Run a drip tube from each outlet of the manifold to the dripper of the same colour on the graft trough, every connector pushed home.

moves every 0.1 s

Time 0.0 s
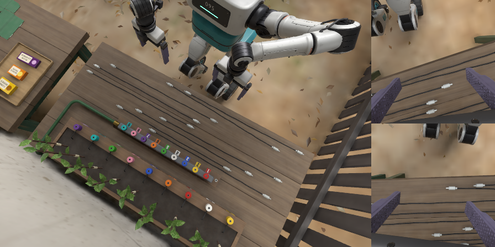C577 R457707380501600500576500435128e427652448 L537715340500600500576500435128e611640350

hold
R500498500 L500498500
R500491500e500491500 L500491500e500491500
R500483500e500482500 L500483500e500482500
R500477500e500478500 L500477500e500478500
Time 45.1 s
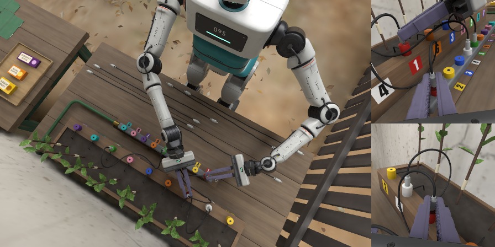C577 R493727226525537411404500473012e454692356 L514743245408536483483501598011e628700306

R491540501511507503500e507502498 L505540503504495491500
R491538502510513503500e510513501 L505536503504490492500
R492528502508512502500 L505529503504491493500
R495517502505507501500 L503518502503496495500
R497508501503503500500 L502509501502500497500
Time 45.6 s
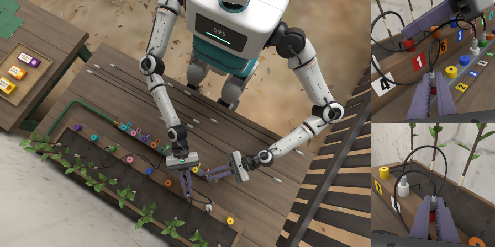C577 R493728226514538409401499484012e456696356 L514744245411537473471501596011e631698307

R499500501501502500500 L501501500501500499500
R500497501500502500500 L500497500
R500496501
hold
hold
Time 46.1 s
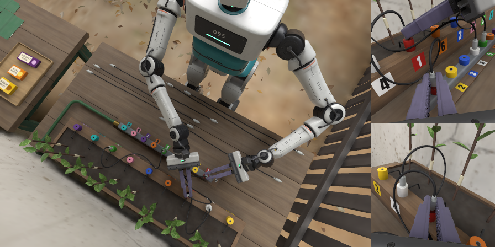C577 R493728225512539409401500486012e456697357 L514744245411538473471500596011e632697306

R500496501499500499510 L500497500500500500510
R500496501499500500509 L500497500500500500509
hold
hold
hold
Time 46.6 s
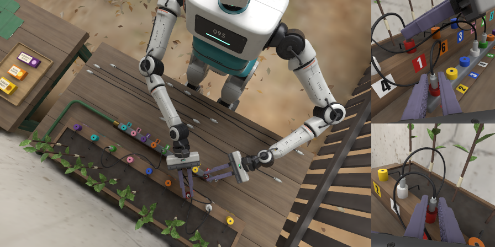C577 R493727226512538408401499486021e455697357 L514742245411537473471500596020e631696306

L501503501500501500500
hold
R498497510 L510498503
R495492525 L525491506
R490490538502499501500 L537485506500501497500
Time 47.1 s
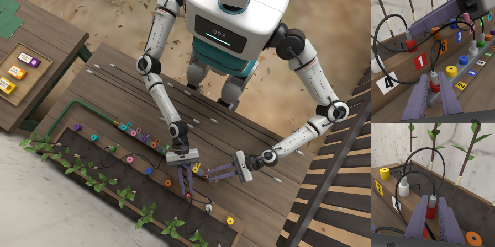C577 R492725231512538408401500486021e450699360 L519741246411537473472501596020e636694309

R487491545506497503504e457493523 L542483504500502493504
R486495543510495506500e460479517 L540485502499504489500
R488498536513493509500 L533489500499506485500
R490501530515492510500 L527494499499507483500
R490503527515492511500 L525496498498507483500
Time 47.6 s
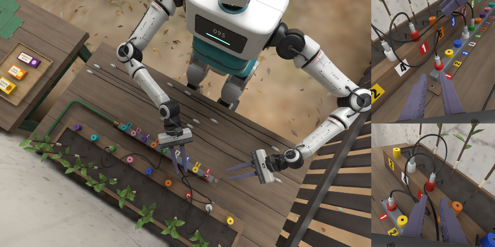C577 R485722252515555418403491476025e432689368 L538734247420556480480508598024e645678312

R490503527515492511500 L525497497498506483500
R490503527515492510500 L525497497498506482500
R490504526515493510500 L525497498498506482500
R490504525516493510500 L524498498499506483500
R491504525515493510500 L524499498499506483500
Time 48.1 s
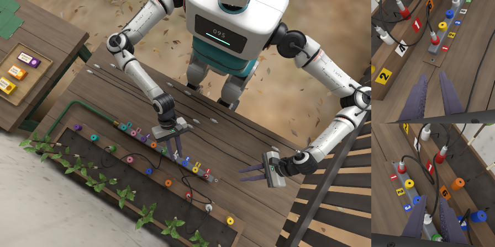C577 R480724266512578439410482459025e428676368 L552732246440578485496515599024e644675310

R491505526515492510500 L524500497498507482500
R490506526515492510500 L524500498498507482500
R490505525515493510500 L524501498499506483500
R490506525515493510500 L524502498499506483500
R490506525514493510500 L524502498498506482500
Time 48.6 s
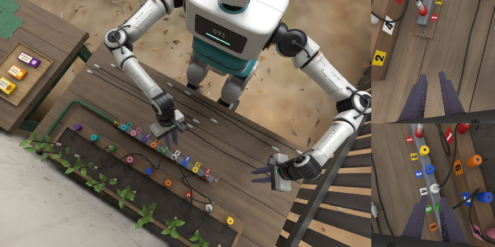C577 R475727280504593464421480442025e430669366 L565732244466593488513517598024e640675306

R490507526514493510500 L523502498498506482500
R490507525515493511500 L523503499498506482500
R490508525515493511500 L524504498498507483500
R491508525515493510500 L523504498499507483500
R491510525514493510500 L523505498499506482500
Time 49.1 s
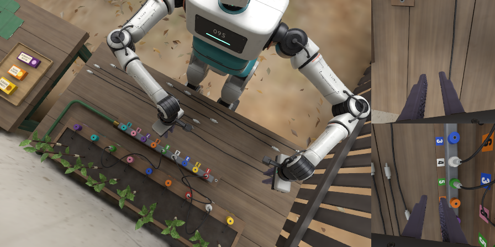C577 R470730293490599487433484428025e434665362 L577734243494599487529514595024e636676302

R491510524514493510500 L522506498498506482500
R490511524515493510500 L523507498498506482500
R491511524515493510500 L523508498498506483500
R491516526514493510500 L524512498498506483500
R490522529513493510500e508501495 L527518498499506484500e498503499
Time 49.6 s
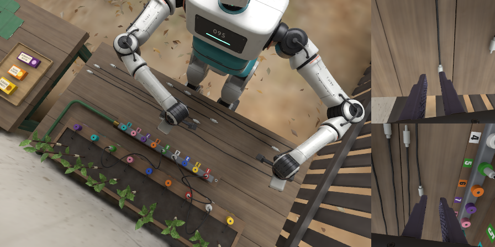C577 R465737308470595513447495416025e440665358 L591738242527594482544505590024e632678300

R490529527510494507500e503502497 L525524498499504488500
R492533520505498503500e498509501 L520530498499502494500e502503502
R495526512502500501500 L511525499e504504504
R498512505 L504511500
hold
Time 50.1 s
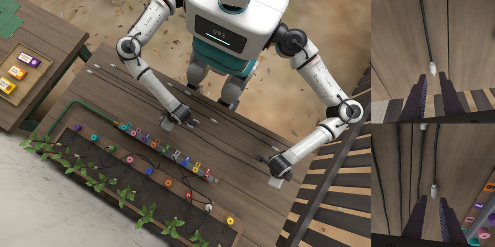C577 R462750317463590521451500413025e440668358 L599750241537591480548500588024e633680301

L500499500500500500500
L500500500
R501505499500496499500 L500505500
R502512499500490499500 L500513501
R501517499500489500500 L499517500
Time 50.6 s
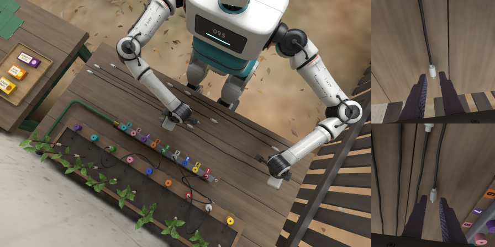C577 R462754317462591517460500409025e439669358 L600753241537591480548500588024e633680301

R501517500 L499517500
R501513500 L500514500
R500509500 L500510500
R500506500 L500506500
hold
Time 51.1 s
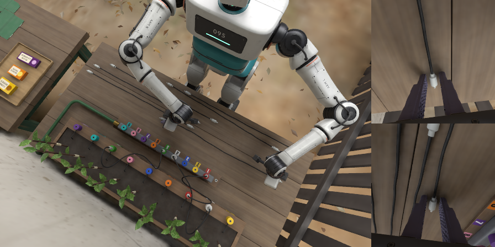C577 R462759317461591516462500407025e440673358 L599759241537591480548500588024e632683301

hold
R500500499500500500476 L500500500500500500476
hold
R500500500
hold
hold
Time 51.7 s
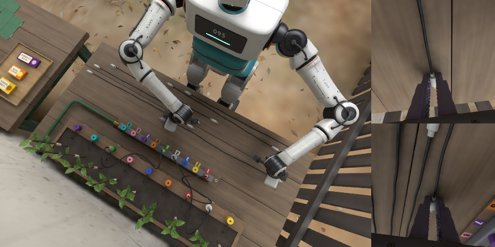C577 R462759317461591516462500407012e441673358 L600759241537591480548500588011e632683301

hold
R500498500 L499498500
R501490499 L496490502
R502480497 L491481504
R501470496499501499500 L482473508500500501500
R498463495498501498500 L472469511501499502500
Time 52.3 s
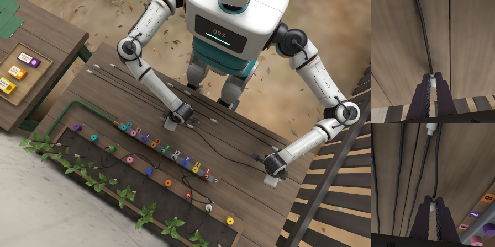C577 R463751315462591516462500408012e440668358 L595752243536591479548501588011e632681300

R492461493496502496500 L464468513502498505500
R488461493494504494500 L458470514502498508500
R484463493491506492500 L455473516503497511500
R482465494489507490500 L452476517503496514500
R480468494488507489500 L451479517504495516500
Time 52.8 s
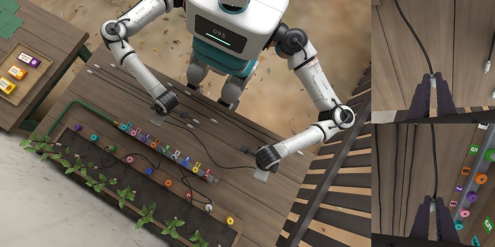C577 R456730312474597505454492412012e428658368 L573736251521596484543505590011e625680296

R479471493488507489500 L450481517504495517500
R477474493488508489500 L449483517504495517500
R477476494488508489500 L449484517503495516500
R476478494488507489500 L449486517503496516500
R476480494488507489500 L448488518503496517500
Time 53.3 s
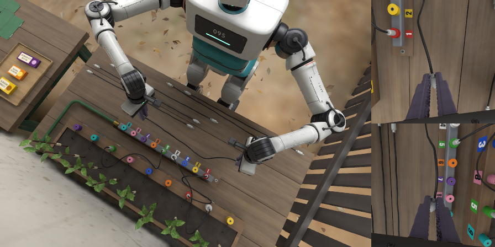C577 R443716308494599484439484422012e414656386 L545727261492599492532511594011e617681292

R476483494487508489500 L448490518504495517500
R475485494487508489500 L448490518504495517500
R475486494488507489500 L448492518503496517500
R475488494488507489500 L448493518503496517500
R475490495487508489500 L448494518504495516500
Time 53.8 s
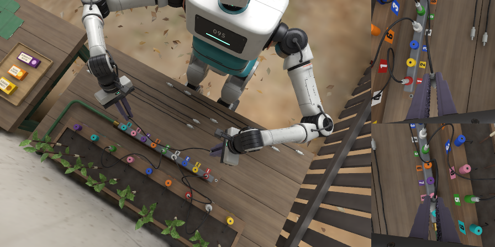C577 R431708306509593463427481435012e407660404 L519722270466594496521512597011e610686290

R475492495487508489500 L447494518503495516500
R475493494487507489500 L447495518503495517500
R475494494487507489500 L448496518503495517500
R475495495487508489500 L448498518503495517500
R474496495487508488500 L447499518503496517500
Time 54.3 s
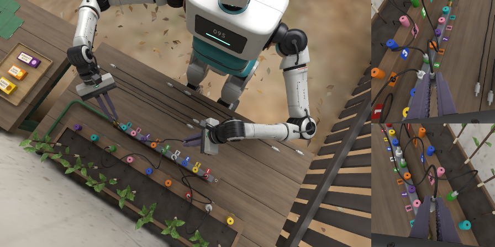C577 R417704303520578440415484451012e405667418 L491719280439579497508510599011e599695291

R475498494488507488500 L447499518503496517500
R475499494488507489500 L448500518503495517500
R475500494487508489500 L448501518503495517500
R475501495487508490500 L448502518503495516500
R475503495489507491500 L449504518503496514500
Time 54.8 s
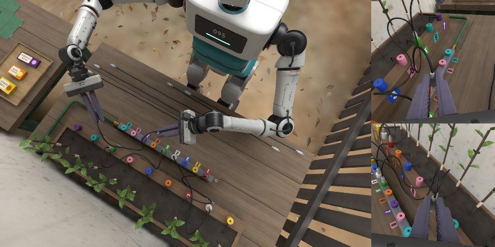C577 R402704300524554419405494468012e405673426 L459719291417555495497504600011e585709297

R476504494491505492500 L449505517502496512500
R477506493493504494500 L450506516501497509500
R478509493495503496500 L450509516501498506500
R480512492 L451513515500499503500
R482516490 L453517513
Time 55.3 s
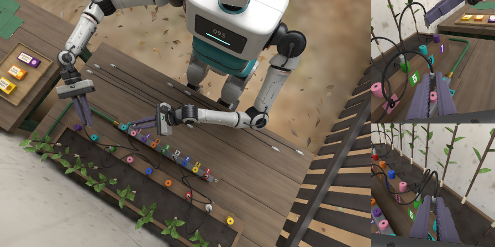C577 R389708296523542412403500474012e406680423 L431723301410542493492499600011e564717307

R486524487 L457525510
R491529485e504510479 L463531507
R497530486 L474532503
R500525488 L484527499
R502515493 L494516498
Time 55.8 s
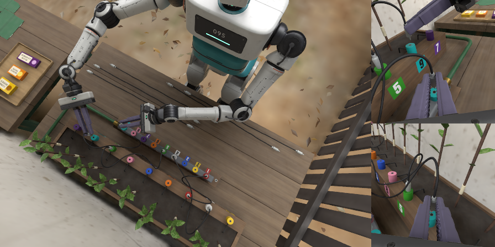C577 R385722289523542412403500474012e408686412 L414737305410542493492500600011e550716316

R501504498 L499506499
hold
hold
hold
R499502500500500499500 L500503498500500501500
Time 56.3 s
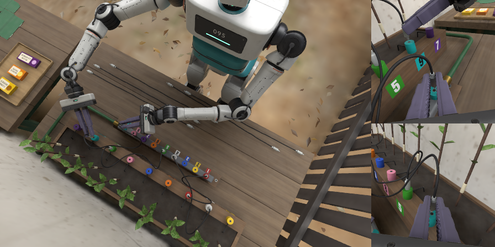C577 R386723289523542412403500475012e408686412 L414739304410542493492500600011e549716316

R498503500499500499500 L500505497
R499507500 L501509498
R499510500500500500500 L501511499500500499500
R499511500501500501500 L501512499501500498500
R499514501503500501500 L502515498501500497500
